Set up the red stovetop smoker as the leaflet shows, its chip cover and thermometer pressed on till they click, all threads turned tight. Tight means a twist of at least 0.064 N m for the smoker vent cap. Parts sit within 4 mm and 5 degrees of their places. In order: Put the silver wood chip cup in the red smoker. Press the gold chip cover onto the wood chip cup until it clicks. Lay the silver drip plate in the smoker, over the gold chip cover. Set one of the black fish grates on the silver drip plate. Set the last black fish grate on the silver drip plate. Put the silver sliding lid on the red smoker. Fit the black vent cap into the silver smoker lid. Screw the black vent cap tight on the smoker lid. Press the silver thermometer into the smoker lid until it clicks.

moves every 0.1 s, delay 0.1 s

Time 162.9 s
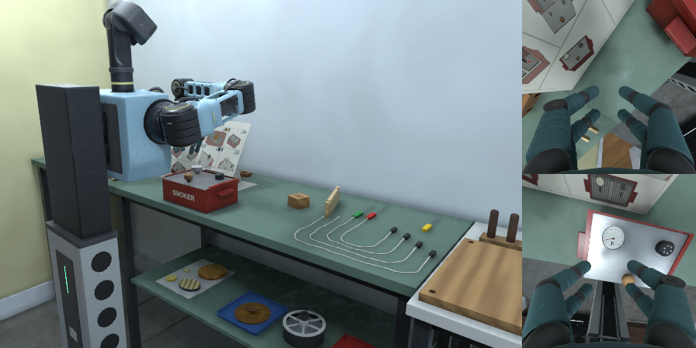C516 R432580623501600498589498454048t518468631i519532631m481532631r481468631e484529568 L396590668500600500499500400026t519521631i519479631m481479631r481521631e323539646

done
